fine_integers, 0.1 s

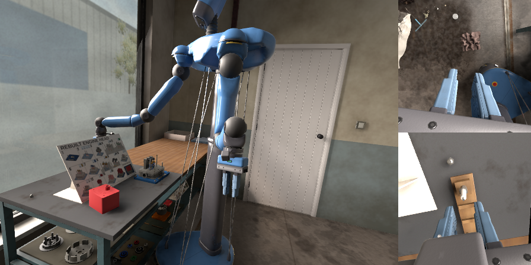R 495 -532 104, 0 -1 -100, 53 -85 1, 30. L 287 471 225, 10 14 -98, 26 -96 -11, 24. Base. Camera 762 862 527, -62 -77 -17, -78 62 8
49475,-53239,10388,30118,8726,29,2963,28657,47102,22533,-29816,-3901,-1849,2420,0,0,0

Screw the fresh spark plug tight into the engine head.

50223,-52710,9655,30114,8730,60,2963,28619,47074,22560,-29808,-3895,-1851,2420,-4,-1,-3
